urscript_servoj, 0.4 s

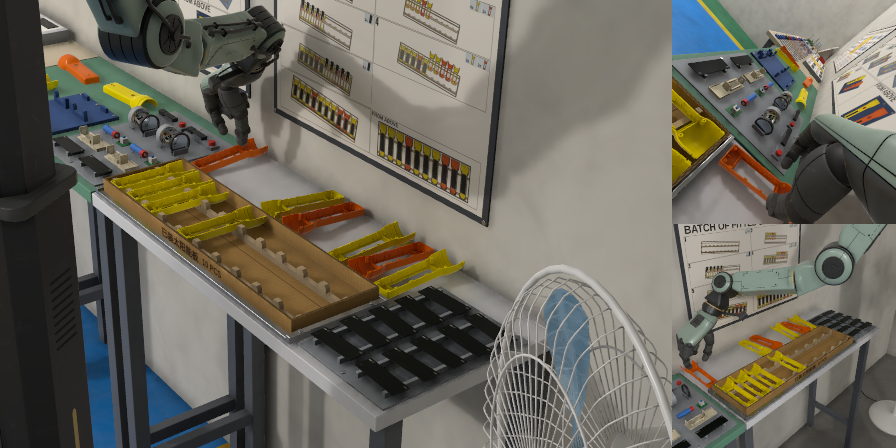R joints 5 24 57 35 -59 -82, 687 46 60, 17 -9 -98, 49 87 0, 23, tips 19 27 148, 20 86 150, 8 52 90, -13 49 79. Torso joints 829. Base. Camera -1048 -806 870, 83 31 -46, 36 -93 2
servoj([0.0932, 0.4115, 0.9911, 0.6046, -1.0332, -1.4303])
rq_move(204)
set_thumb([0.019, 0.027, 0.148])
set_index([0.020, 0.086, 0.150])
set_middle([0.008, 0.052, 0.090])
set_ring([-0.013, 0.049, 0.079])
set_torso([0.829])
set_base([0.000, 0.000, 0.0000])

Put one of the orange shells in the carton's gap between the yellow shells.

servoj([0.0850, 0.4266, 0.9049, 0.6257, -0.9671, -1.4646])
rq_move(205)
set_index([0.019, 0.086, 0.150])
set_middle([0.008, 0.052, 0.089])
set_base([0.000, 0.000, 0.0004])
